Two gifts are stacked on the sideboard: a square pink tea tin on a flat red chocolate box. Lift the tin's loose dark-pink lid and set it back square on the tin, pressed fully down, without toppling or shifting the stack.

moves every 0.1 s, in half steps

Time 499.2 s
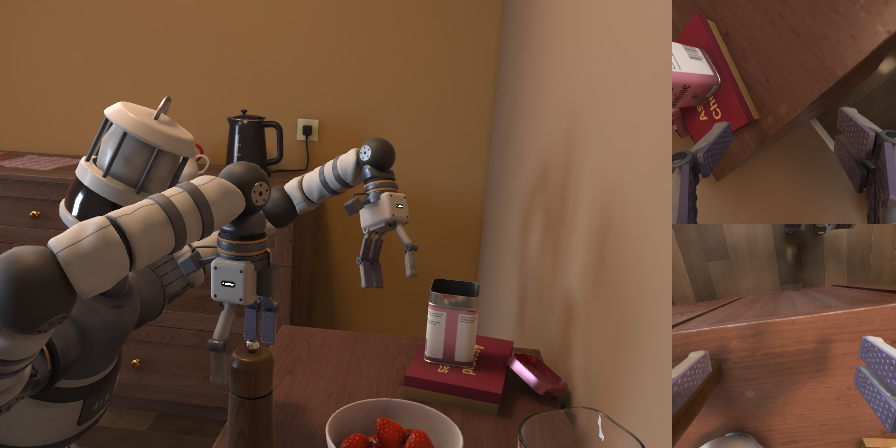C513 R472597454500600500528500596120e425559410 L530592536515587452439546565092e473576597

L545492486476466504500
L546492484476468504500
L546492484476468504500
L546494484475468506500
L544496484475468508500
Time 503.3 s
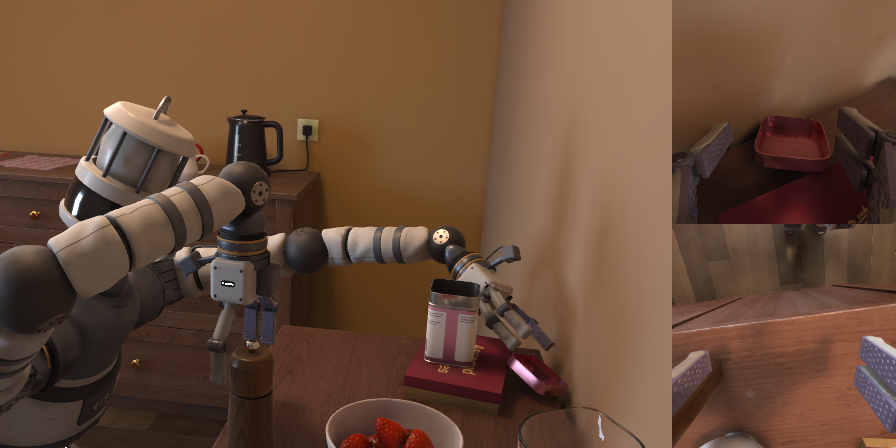C513 R472597454500600500528500596120e425559410 L581602493550543425433464435092e490589559

L500508474496502498500
L500512482
L499514488498502500500
L501512494498502500500
hold
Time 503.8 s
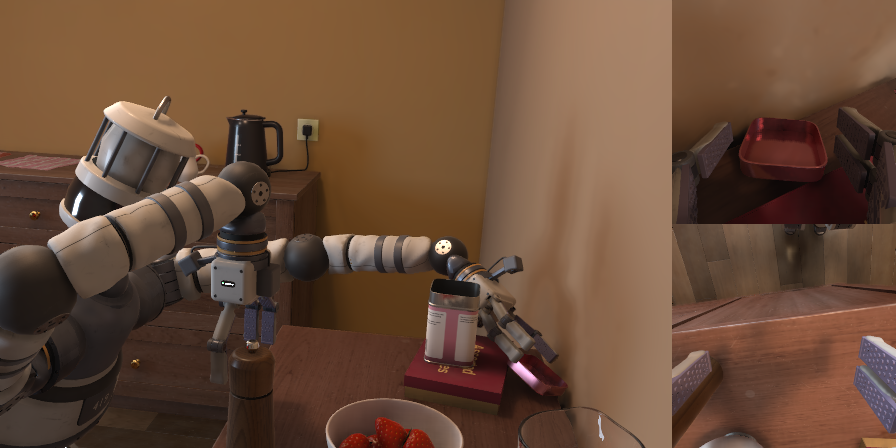C513 R472597454500600500528500596120e425559410 L581604488549541423432463437092e490591556

hold
hold
hold
L498506500502500502500
L496514498504502502500
L494516495504502502500
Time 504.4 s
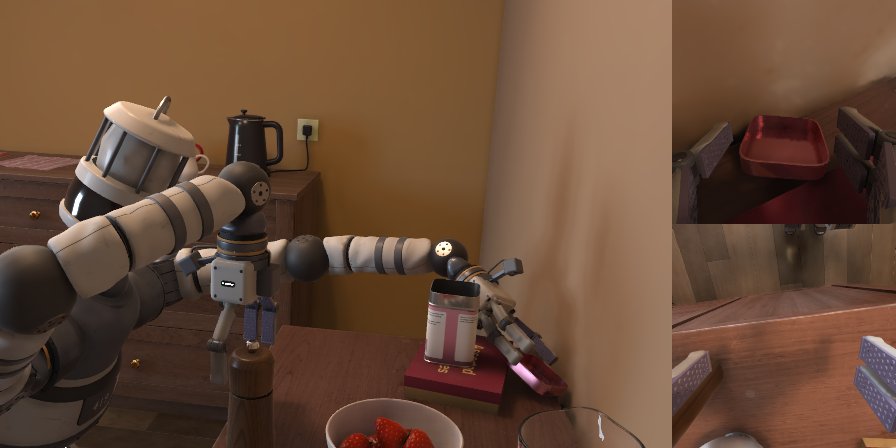C513 R472597454500600500528500596120e425559410 L581606488549542423432463437092e490592556

L494514497502502502500
L496508500
hold
hold
L500500500500500500485
hold
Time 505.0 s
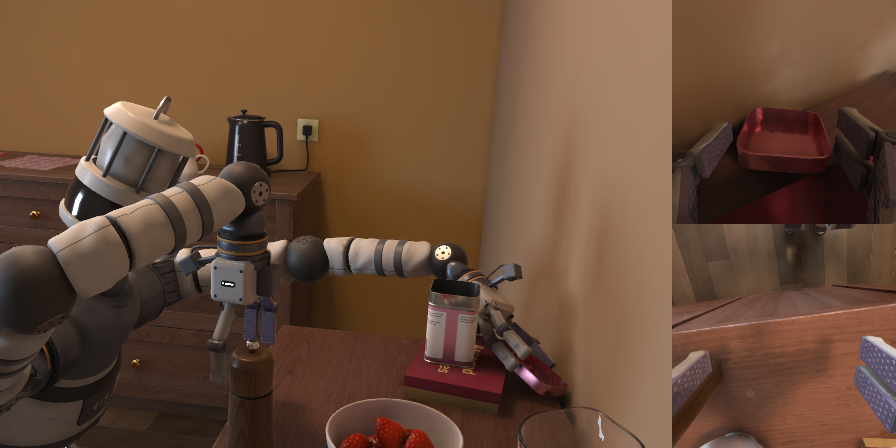C513 R472597454500600500528500596120e425559410 L580608488547543423432463437092e491592557

hold
hold
hold
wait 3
L501496506502498502500
L501490512502496504500
